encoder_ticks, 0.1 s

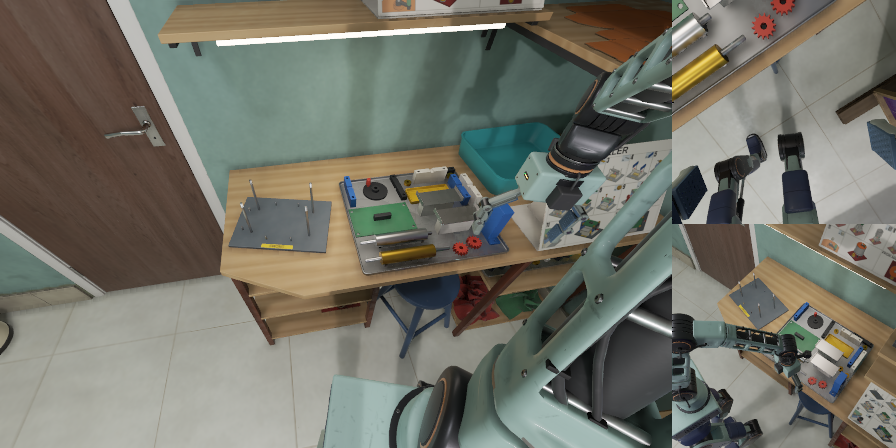R joints 20 11 -4 114 1 55 -25, 402 -167 274, 0 0 -100, 0 -100 0, 138. Torso joints 406. Base. Camera -4 145 737, 63 9 -77, 14 -99 0
2278,2173,1999,3347,2059,2672,1764,138,406,0,0,2048

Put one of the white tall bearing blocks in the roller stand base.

2278,2171,1999,3349,2059,2671,1764,138,406,42,-10,2122
